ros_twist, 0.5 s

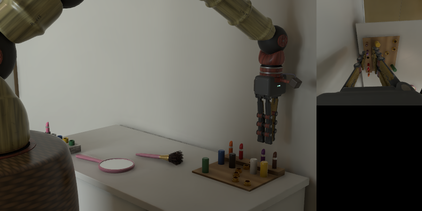R 783 -182 119, 0 0 -100, -100 0 0, 21. Base. Camera -308 -874 477, 67 71 -21, 73 -69 -1

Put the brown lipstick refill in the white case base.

twist: {linear: {x: 0.016, y: -0.035, z: -0.035}, angular: {x: 0.00, y: 0.00, z: 0.00}}
gripper: {position: 0.021}
cmd_vel: {linear: {x: 0.000, y: 0.000}, angular: {z: 0.000}}
